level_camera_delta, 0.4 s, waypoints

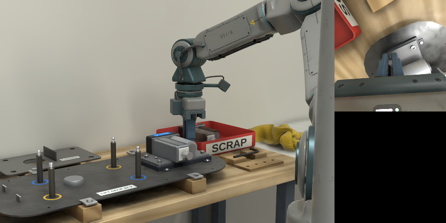R 52 331 1307, 0 100 0, 26 0 -97, 9. Camera 1192, 0 19 98, 100 0 0

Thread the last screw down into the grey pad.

R500496499500539499515
